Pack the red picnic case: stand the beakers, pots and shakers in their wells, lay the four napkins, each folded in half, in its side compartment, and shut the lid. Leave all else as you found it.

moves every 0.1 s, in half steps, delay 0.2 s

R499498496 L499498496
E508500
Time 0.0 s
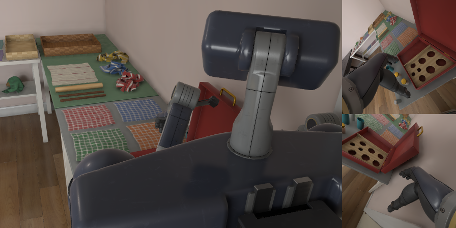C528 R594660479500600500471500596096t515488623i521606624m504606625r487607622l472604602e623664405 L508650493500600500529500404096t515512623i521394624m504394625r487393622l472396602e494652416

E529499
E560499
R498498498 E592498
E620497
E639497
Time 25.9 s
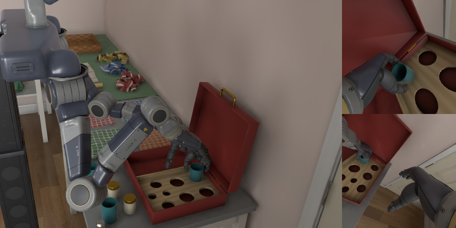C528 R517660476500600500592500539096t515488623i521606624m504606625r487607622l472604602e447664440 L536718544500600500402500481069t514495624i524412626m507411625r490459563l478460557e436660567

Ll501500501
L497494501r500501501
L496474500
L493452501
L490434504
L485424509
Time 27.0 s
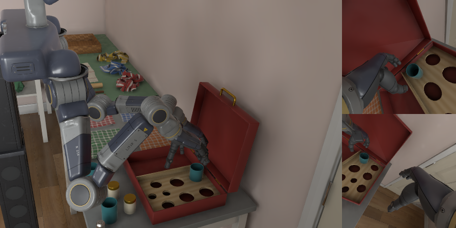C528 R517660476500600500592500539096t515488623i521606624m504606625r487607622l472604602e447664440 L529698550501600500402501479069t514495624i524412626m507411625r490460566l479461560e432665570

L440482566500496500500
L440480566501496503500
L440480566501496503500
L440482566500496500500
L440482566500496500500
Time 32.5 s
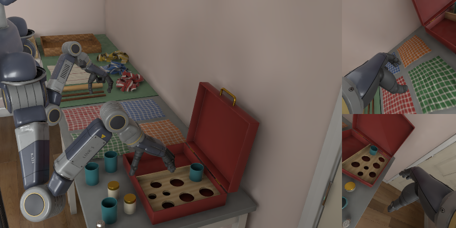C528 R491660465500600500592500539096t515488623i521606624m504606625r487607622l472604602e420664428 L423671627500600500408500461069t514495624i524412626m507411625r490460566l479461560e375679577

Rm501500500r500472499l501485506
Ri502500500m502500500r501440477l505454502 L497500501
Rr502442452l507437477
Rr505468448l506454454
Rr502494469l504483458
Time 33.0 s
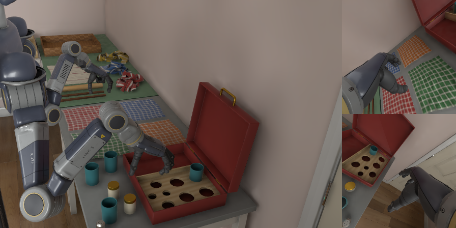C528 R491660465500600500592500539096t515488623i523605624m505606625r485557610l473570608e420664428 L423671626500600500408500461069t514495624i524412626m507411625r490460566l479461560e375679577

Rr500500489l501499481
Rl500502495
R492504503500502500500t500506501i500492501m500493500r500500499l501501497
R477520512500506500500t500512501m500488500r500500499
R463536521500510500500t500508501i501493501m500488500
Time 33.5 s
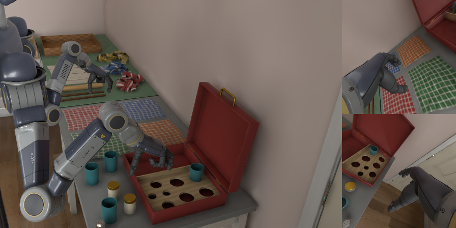C528 R491660465500600500592500539096t515488623i523605624m506606625r490540567l478539562e420664428 L423671626500600500408500461069t514495624i524412626m507411625r490460566l479461560e375679577

R451548529500512500500t500506500i501495500m500495500
R447550532500512500500i500498500
R456540527500510500500t500511501i500495500m500496500r500500498l500500499
R465530520498510499500t500502500i499500500m500499500r499500500l500499500
R471528516498508499500t500499500i500499500
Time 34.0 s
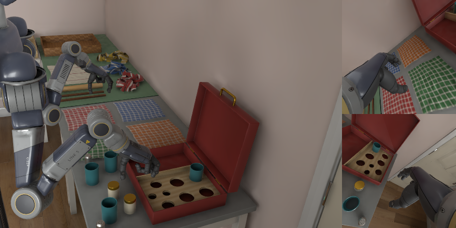C528 R479673472500600500596500529077t515502625i524594626m506593625r490540566l479539559e404677447 L422671626500600500408500461069t514495624i524412626m507411625r490460566l479461560e375679577

R474526515500506500500r500500501l500500501
R476524516500506500500e462502671
R473524517500508500500e462482666
R471526518500506500500e456470625
R472526514500506500500e450468583
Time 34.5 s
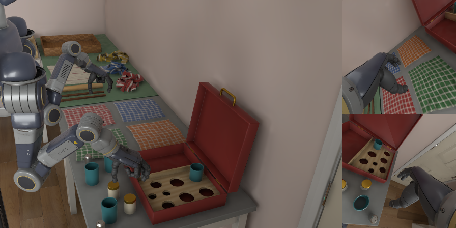C528 R473679476501600500598499522077t515501625i524593626m506593625r490540566l479539560e394680478 L423671626500600500408500461069t514495624i524412626m507411625r490460566l479461560e375679577

R466534518500510500500e429454576
R454548526500514500500e402426589
R446558529500514500500e393406583
R449564528500514500500e407404560
R460570522499512502500
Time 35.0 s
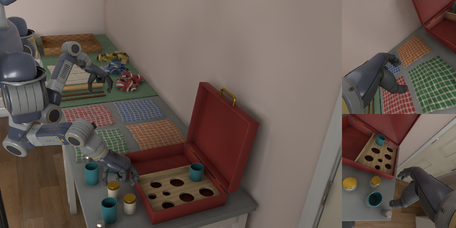C528 R463690483501600501599499512077t515501625i524593626m506593625r490540566l479539560e375667506 L423671626500600500408500461069t514495624i524412626m507411625r490460566l479461560e375679577

R475576513e461458514
R489574506e484482506
R496570500e496500498
R499558497e499510493
R499546497e499510491
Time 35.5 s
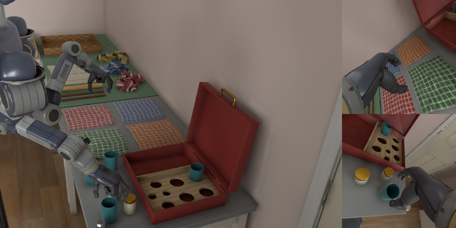C528 R455710488499600500600500506077t515501625i524593626m506593625r490540566l479539560e360651515 L423671627500600500408500461069t514495624i524412626m507411625r490460566l479461560e375678577

R498528499
R499510497
hold
hold
hold
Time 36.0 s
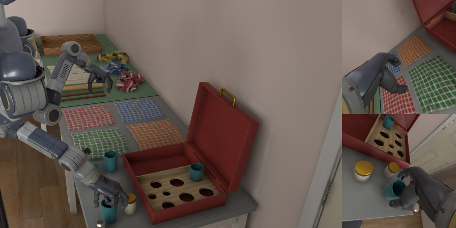C528 R455719487500600500600500506077t515501625i524593626m506593625r490540566l479539560e360653513 L423671627500600500408500461069t514495624i524412626m507411625r490460566l479461560e375678577

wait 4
Rt500504500i500496500m501495500
hold
Rt500504500i500496500m500495500
Rt500504500i500496500m500495500
Rt500504500i500496500m500495500
Rt500504500i500496500m500495500
Rt500504500i500496500m500495500
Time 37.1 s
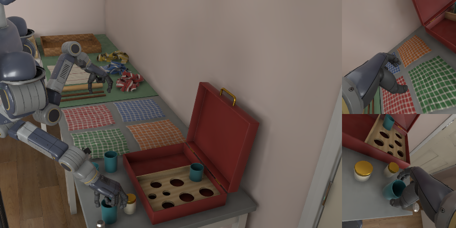C528 R455719487500600500600500506066t515506625i524587626m506586625r490540566l479539560e360653513 L423671627500600500408500461069t514495624i524412626m507411625r490460566l479461560e375678577

Rt500504500i500495500m500495500
Rt500504500i500495500m500495500
Rt500499500i500495500m500495500
Ri500495500m500500499
Ri500495500m500501500
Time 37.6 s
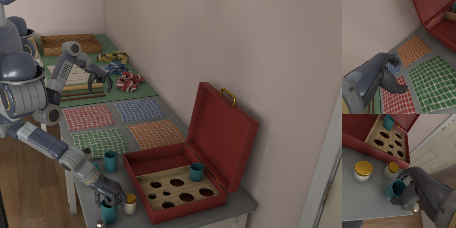C528 R455719487500600500600500506055t515510625i524581626m506580626r490540566l479539560e360653513 L423671627500600500408500461069t514495624i524412626m507411625r490460566l479461560e375678577

Ri500495500m500501500
Rt500504500i500499500m500498500l500500499
Rt500509499i500498499m500495499r500501498l500500498
Rt501514499i499496499m500494499r500500497l501500497
Ri499494499r500500497
Rt501512499i499492499m500493499r500500497l501501497
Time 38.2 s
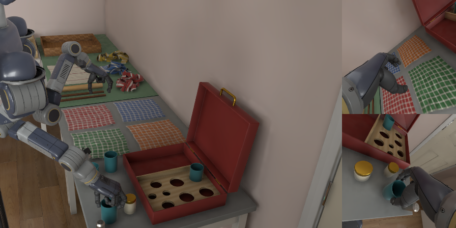C528 R455719487500600500600500506053t515509624i524577626m506578625r490540566l478539559e360653513 L423671627500600500408500461069t514495624i524412626m507411625r490460566l479461560e375678577

Rr500500497
Rr500500497l500500498
Rt500513499r500500497l500500498
R499496497
R499484497500492500500r500501497l500501498e501502503
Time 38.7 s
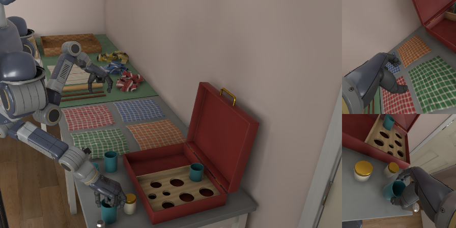C528 R455719487500600500600500506052t515510624i524576625m506577625r490540561l479540555e360653513 L423671627500600500408500461069t514495624i524412626m507411625r490460566l479461560e375678577

R498470499501482498500e504506500
R499458497501474498500e505514489
R499450497500470500500r499501499l500501498e510522482
R499448497500468500500e513530475
R499448497500468500500e517536466
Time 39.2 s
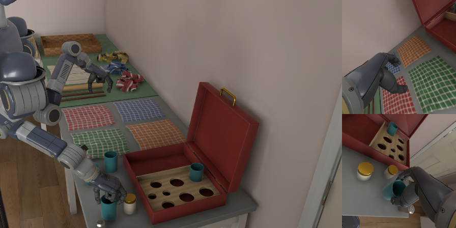C528 R455713487500600500598500518052t515510624i524576625m506577625r490541557l479541552e360654512 L423671627500600500408500461069t514495624i524412626m507411625r490460566l479461560e375679577

R499448497502470501500t501513499r500501499e523540462
R500450500502470501500e531544459
R504452502500468500500e539548454
R510456502500470500500
R524466506502478501500
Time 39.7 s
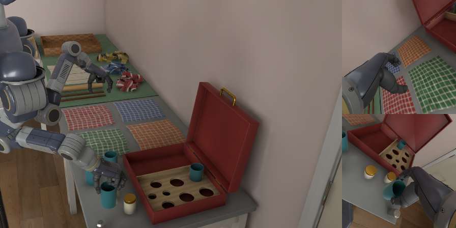C528 R455697487501600500587500549052t515510624i524576625m506577625r490542556l478542551e368667501 L423671627500600500408500461069t514495624i524412626m507411625r490460566l479461560e375679577

R541476515502488501500
R560490521
R573498527
R579502529500502500500
R581502530500504500500
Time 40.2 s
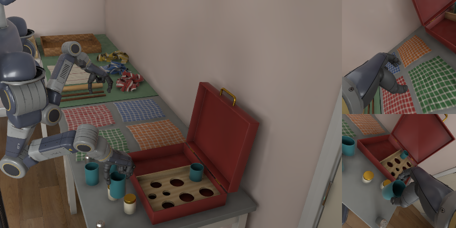C528 R464691491500600500579500561052t515510624i524576625m506577625r490542556l478542551e381677486 L423671627500600500408500461069t514495624i524412626m507411625r490460566l479461560e375679577

R583502531
R583502531
R583502531503504497500
R583500531e591476450
R583500531501504498500
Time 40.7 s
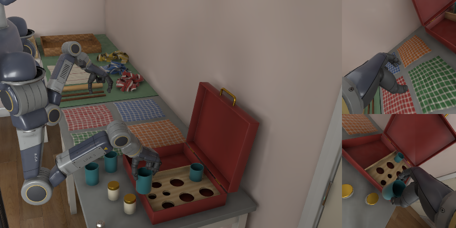C528 R487692499499600499580501560052t515510624i524576625m506577625r490542556l478542551e406680461 L423671626500600500408500461069t514495624i524412626m507411625r490460566l479461560e375679577

R583502531
R584502533503502497500
R584500533503504497500
R583500531
R581500530
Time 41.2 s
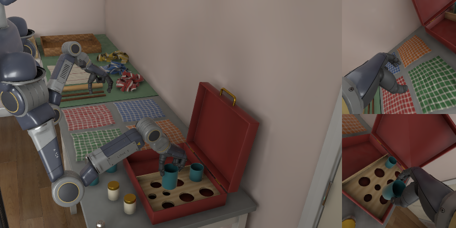C528 R511692508499600500582501558052t515510624i524576625m506577625r490542556l478542551e432672453 L423671626500600500408500461069t514495624i524412626m507411625r490460566l479461560e375679577

R582502533501502498500
R580504532501504498500
R574510529
R567518526502502496500
R546534520
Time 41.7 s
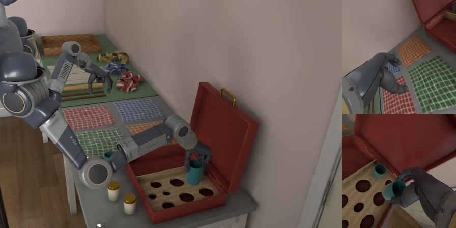C528 R534693517499600499583501556052t515510624i524576625m506577625r490542556l478542551e451660459 L423671626500600500408500461069t514495624i524412626m507411625r490460566l479461560e375679577

R526548511
R511550505e505496513
R506540502
R503520499
hold
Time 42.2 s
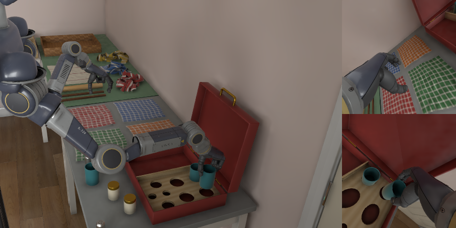C528 R546704521500600500584500555052t515510624i524576625m506577625r490542556l478542551e458654467 L423671627500600500408500461069t514495624i524412626m507411625r490460566l479461560e375679577

hold
hold
hold
R496498500
hold
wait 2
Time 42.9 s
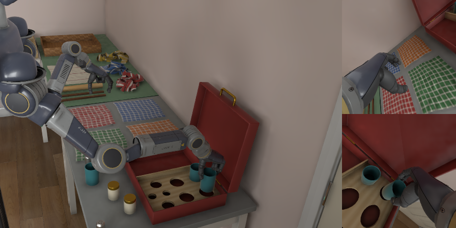C528 R546706522500600500584500555052t515510624i524576625m506577625r490542556l478542551e458654467 L423671627500600500408500461069t514495624i524412626m507411625r490460566l479461560e375679577

R497508501
R499520502
R500526500
R498528499
R496528498
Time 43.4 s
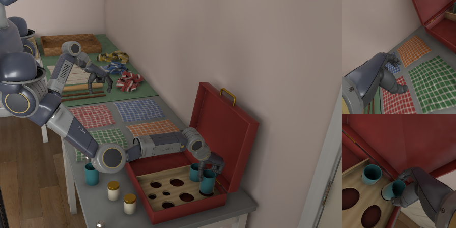C528 R546709522500600500583500555052t515510624i524576625m506577625r490542556l478542551e458654468 L423671626500600500408500461069t514495624i524412626m507411625r490460566l479461560e375679577

R496526498
R498520499
R498514499
R498506499
hold
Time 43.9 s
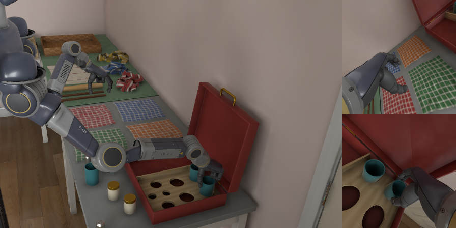C528 R547717522500600500584500555052t515510624i524576625m506577625r490542556l478542551e457655470 L423671627500600500408500461069t514495624i524412626m507411625r490460566l479461560e375679577

hold
Rt501507500i500497500m500497499
Rt500499500i500499500m500499500
Rt500498500i500501500m500502500
Rt500497500i500503500m500503500
Rt500497500i500504500m500504500
Rt500493500i500511500m500510500r500499502l500499501
Rt500497500r500497503l501498505
Rt500499500r500499506l500499504
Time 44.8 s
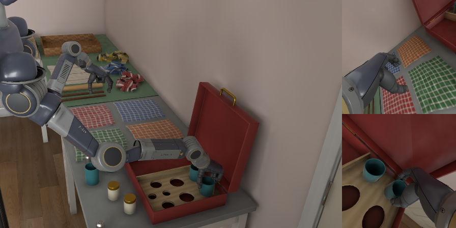C528 R547717522500600500584500555060t515506624i524580625m507581625r490542556l478542551e457655470 L423671627500600500408500461069t514495624i524412626m507411625r490460566l479461560e375679577

Rt500502500r500499504l501498504
Rr500500503l500499504
Rr500500502l501499504
Rr500500502l500501503
Rr500500502l500500502
